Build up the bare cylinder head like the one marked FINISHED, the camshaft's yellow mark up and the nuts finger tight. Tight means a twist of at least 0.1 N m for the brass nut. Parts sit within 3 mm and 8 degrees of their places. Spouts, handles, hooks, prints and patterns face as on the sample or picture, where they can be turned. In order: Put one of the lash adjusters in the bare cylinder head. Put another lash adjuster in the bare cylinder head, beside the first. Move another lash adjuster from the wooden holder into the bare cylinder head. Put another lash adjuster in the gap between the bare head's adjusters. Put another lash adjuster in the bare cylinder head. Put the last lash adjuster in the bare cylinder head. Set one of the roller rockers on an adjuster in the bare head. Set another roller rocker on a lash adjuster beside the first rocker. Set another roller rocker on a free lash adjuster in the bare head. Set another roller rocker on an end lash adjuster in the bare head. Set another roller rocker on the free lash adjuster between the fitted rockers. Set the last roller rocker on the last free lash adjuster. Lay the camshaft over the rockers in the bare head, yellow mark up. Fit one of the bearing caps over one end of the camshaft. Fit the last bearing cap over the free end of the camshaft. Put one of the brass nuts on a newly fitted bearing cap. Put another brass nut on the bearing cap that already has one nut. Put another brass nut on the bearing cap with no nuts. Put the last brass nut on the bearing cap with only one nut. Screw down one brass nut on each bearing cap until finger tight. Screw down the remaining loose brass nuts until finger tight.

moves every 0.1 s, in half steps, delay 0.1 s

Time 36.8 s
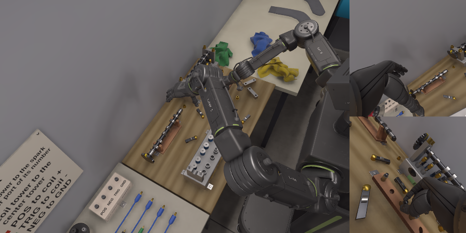C557 R532767459500600500404500528004t513527605i514548606m505537562r492534555l482533550e621692471 L486683386500600500589500454081t513510603i518411604m503410605r489410602l476412586e526644301

Rt501513495i502484494m500500497
R501488496r500500497l501500498
R501474496m500500497l501500498
R502458494r500500498e510494500
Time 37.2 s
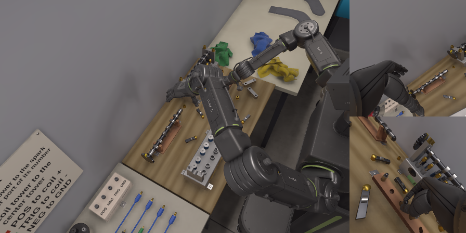C557 R532767459500600500404500528002t512528604i513547605m505537560r492534553l482533548e621692471 L486683387500600500589500454081t513510603i518411604m503410605r489410602l476412586e526644301

R499446489501498498500t502513496m500500497r500500498l500500498e512496502
R492432465501496498500e498484499
R487420440500494500500m500500497r500500498l500500498
R480410420500494500500
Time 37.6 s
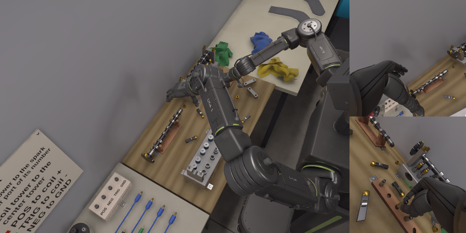C557 R532759457500600500404500528002t512527604i513546605m506537557r492534551l482533546e623691471 L486683387500600500589500454081t513510603i518411604m503410605r489410602l476412586e526644301

R478406410500492500500m500500498r500500498l500501498
R477404404500492500500
R478404403498492499500m500501498r499501499e450446480
R477408401498492499500e443442475
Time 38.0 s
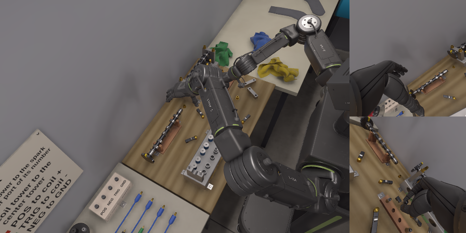C557 R528743442500600500403500524002t512527604i513546605m506537554r492534549l482534544e618684470 L486683386500600500589500454081t513510603i518411604m503410605r489410602l476412586e526644302

R476412396500492500500e438440468
R474424389500492500500
R472438382500492500500i502487495r500501499l500501499
R470456375500492500500
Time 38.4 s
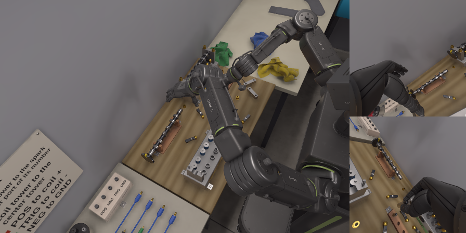C557 R524728425500600500402500519003t512527604i513546605m506538553r491534548l482534544e608674465 L486683386500600500589500454081t513510603i518411604m503410605r489410602l476412586e526644302

R468472371500490500500e411462441
R469488370500490500500e408470433
R471502368500492500500e409478429
R471516368499492502500e408490423
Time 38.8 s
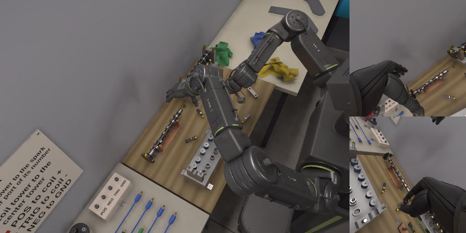C557 R518722404501600501401500514003t512527604i513547605m506538553r491535547l482535543e593667455 L486683386500600500589500454081t513510603i518411604m503410605r489410602l476412586e526644302

R471528371499492502500
R471540374499492502500
R472550379499492502500
R472558382499492502500e422532411
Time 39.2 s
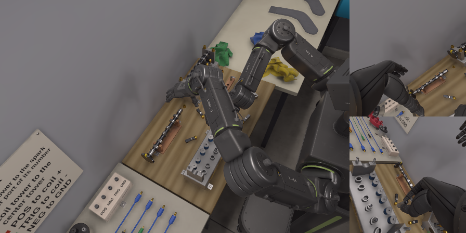C557 R512726381501600501400501510003t512527604i513547605m506538553r491535547l482535543e577667441 L486683386500600500589500454081t513510603i518411604m503410605r489410602l476412586e526644301

R474564386499492502500e430538412
R476568396499492502500e438542414
R481568410499494502500e447558429
R488564442499496502500e462570459
